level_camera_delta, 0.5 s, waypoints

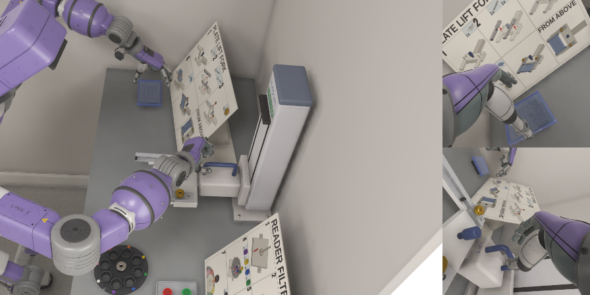R 107 1052 845, 63 74 23, -5 -26 96, 38, tips 15 21 124, 24 73 125, 6 74 125, -10 40 66. L -86 1128 1235, 0 100 0, -100 0 -7, 96, tips 15 10 124, 24 -104 125, 6 -104 126, -10 -40 66. Base. Camera 2026, 10 76 65, 99 -14 0

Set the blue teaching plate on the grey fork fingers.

R500500500500500500499t500501500i500501500m500499500r500500500 L493519520500500500500t500500500i500500501m500500500r500500500 B500500500
